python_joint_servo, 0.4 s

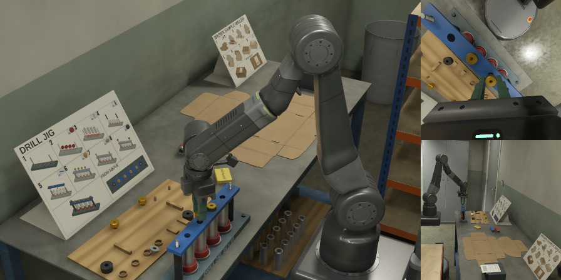R joints -30 25 104 0 50 -20, 425 137 168, 0 0 -100, -77 64 0, 25. Torso joints 490. Base. Camera -183 1198 1147, 41 -75 -53, -88 -48 0
arm.servo_j([-0.527, 0.443, 1.822, -0.001, 0.876, -0.345])
arm.gripper.move(0.025)
torso.move(0.490)
base.move(0.000, 0.000, 0.000)

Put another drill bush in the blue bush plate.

arm.servo_j([-0.526, 0.470, 1.835, -0.001, 0.836, -0.346])
arm.gripper.move(0.012)
